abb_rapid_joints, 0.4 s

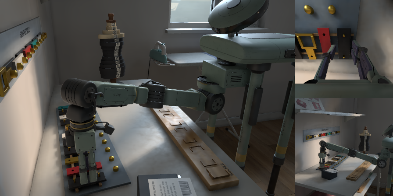R joints -15 105 -78 30 -93 109 -140, 814 343 53, 0 0 -100, -10 99 0, 45. Torso joints 448. Base. Camera 809 947 514, -26 -89 -37, -96 27 2
MoveAbsJ [-15.1,104.8,-78.3,29.5,-92.6,108.8,-140.1], vmax, fine, tool0;
g_MoveTo 45.5;
Set_torso [447.8];
Set_base [0.0,0.0,0.0];

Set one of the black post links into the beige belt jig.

MoveAbsJ [-13.0,103.0,-78.1,33.9,-92.3,107.5,-137.5], vmax, fine, tool0;
Set_base [-0.1,0.0,0.0];
